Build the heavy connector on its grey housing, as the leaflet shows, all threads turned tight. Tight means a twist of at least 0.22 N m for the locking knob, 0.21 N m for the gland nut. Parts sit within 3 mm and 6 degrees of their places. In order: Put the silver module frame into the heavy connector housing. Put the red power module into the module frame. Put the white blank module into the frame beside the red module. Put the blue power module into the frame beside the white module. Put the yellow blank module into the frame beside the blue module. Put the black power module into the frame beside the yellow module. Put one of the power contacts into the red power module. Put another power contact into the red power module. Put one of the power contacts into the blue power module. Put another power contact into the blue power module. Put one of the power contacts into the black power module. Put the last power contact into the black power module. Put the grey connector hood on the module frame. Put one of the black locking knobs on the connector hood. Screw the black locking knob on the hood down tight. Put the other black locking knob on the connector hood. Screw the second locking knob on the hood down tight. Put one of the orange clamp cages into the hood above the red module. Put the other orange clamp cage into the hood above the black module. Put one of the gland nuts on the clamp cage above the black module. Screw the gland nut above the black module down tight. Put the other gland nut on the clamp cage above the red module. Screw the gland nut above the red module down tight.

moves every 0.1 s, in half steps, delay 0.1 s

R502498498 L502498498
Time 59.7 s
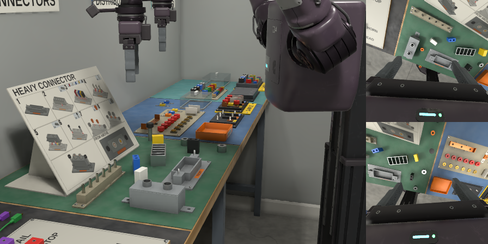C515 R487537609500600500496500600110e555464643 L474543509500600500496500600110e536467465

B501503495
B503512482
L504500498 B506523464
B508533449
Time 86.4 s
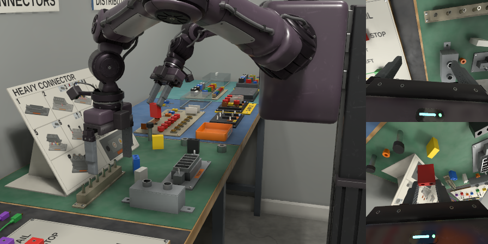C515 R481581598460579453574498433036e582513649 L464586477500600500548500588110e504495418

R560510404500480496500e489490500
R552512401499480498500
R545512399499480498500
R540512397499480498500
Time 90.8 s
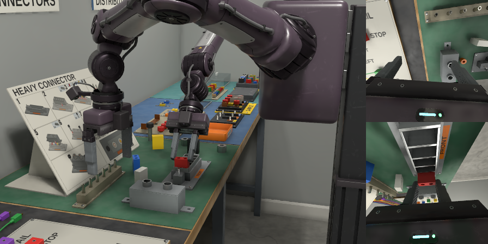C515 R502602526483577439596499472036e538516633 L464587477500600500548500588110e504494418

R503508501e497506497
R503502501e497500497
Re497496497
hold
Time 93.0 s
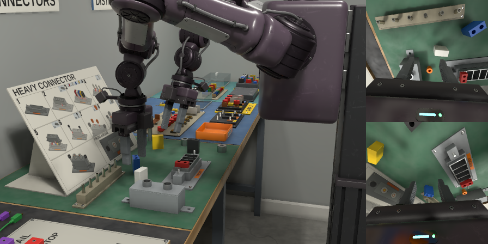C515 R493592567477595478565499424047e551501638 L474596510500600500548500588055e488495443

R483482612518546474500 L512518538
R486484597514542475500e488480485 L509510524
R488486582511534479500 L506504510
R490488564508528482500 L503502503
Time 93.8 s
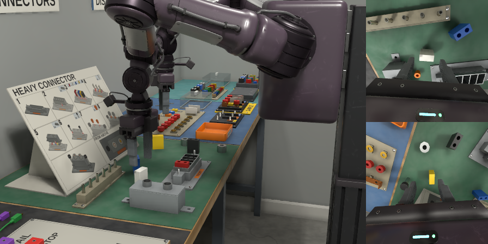C515 R487587600499600500523500403047e550495635 L476600518500600500548500588055e484498452

hold
R502498499
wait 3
R503498497
R502498495
hold
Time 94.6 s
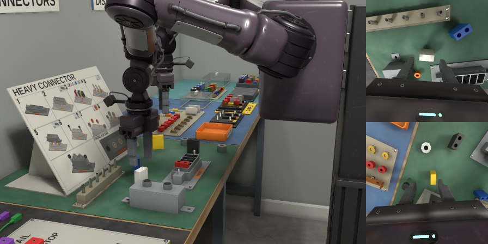C515 R487587601500600500523500403047e550495635 L476600518500600500548500588055e484498452

hold
hold
L501514497
L501528497
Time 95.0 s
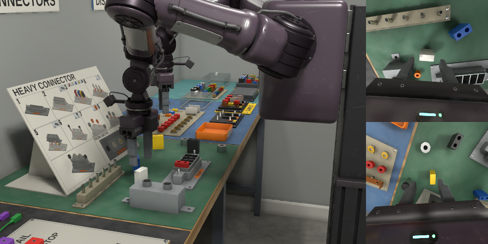C515 R487586600500600500523500403047e549495635 L476601518500600500548500588055e484498452

L504530499
L502526499
L502518499
L502510499
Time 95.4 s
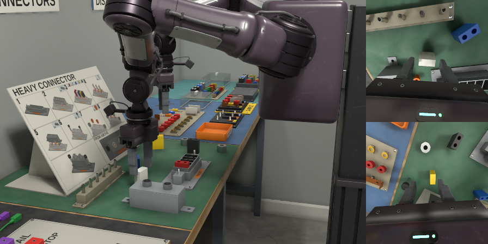C515 R487587600500600500523500403047e549495635 L476607518500600500548500588055e483501453

hold
hold
L503498497500500500460
L501498497500500500460
L502498499500500500460
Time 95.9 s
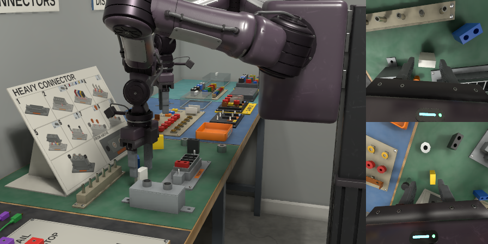C515 R487586600500600500523500403047e549495635 L476608518500600500548500588055e483502453

L502498499500500500460
L502500499500500500463e500496506
hold
hold
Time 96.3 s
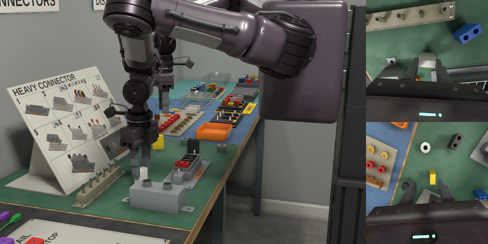C515 R487587600500600500523500403047e549495635 L476608518500600500548500588036e483502454

hold
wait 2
L507486502501506502500
L512472504501514502500
L523462509503530501500
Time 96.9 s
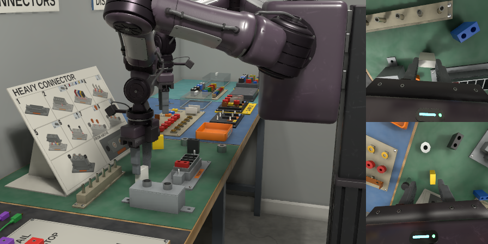C515 R487587600500600500523500403047e549495635 L477606519500600500551500586036e483501454

L534460515504544500500
L545458521504558500500e510468509
L550456524504566500500e511464513
L552458525504570499500e511468513
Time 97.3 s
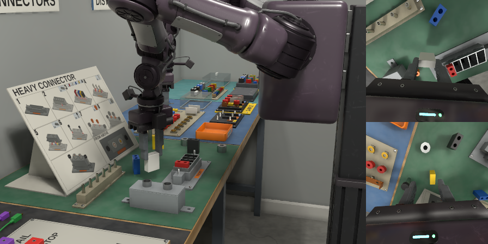C515 R487586600500600500523500403047e549495635 L484597523500600503579498562036e485495454

L550462526506570498500e511472513
L550468524505570496500
L552474523505568496500
L548484520503560497500
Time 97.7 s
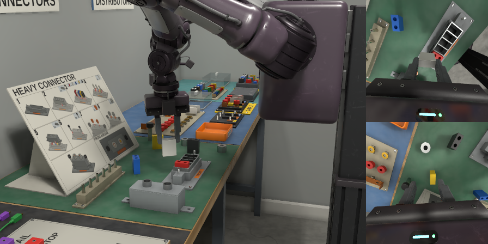C515 R487586600500600500523500403047e549495635 L495589529504600506599495512036e488488456

L541496517503552497500
L530510512504542499500e499498524
L523520509502530499500e496502523
L512518504502514499500e496508517
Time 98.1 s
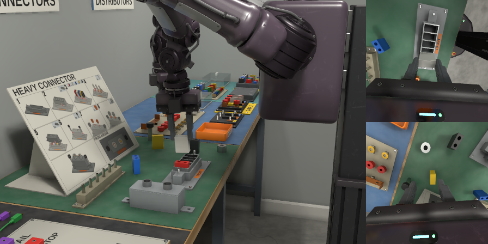C515 R487586600500600500523500403047e549495635 L503590532508600506597494476036e488486461

L504514500502504499500
hold
R501498497 L503502497500500500500
hold
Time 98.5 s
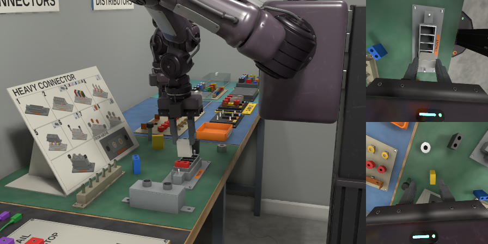C515 R487587600500600500523500403047e549495635 L504592533509599506596493471036e487488463

L501498497
L501500497
L499514498498500501500
L501526497496500501500
L501524497
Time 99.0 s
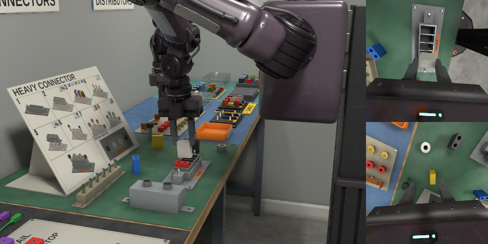C515 R487586600500600500523500403047e549495635 L504594533509599505596493471036e487488464

L501514497
L496504495500500500500
L495500493
L498502494499500503500
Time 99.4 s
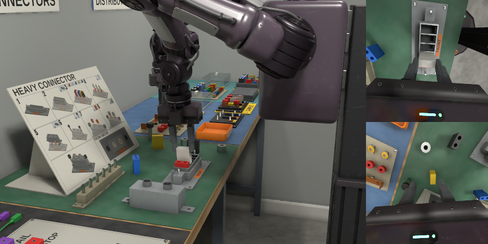C515 R487587600500600500523500403047e549495635 L504597533508600504596493471036e486490466

L499504498497500508500
L502508499494500511500
L504508500494500511500
L502504499497500508500
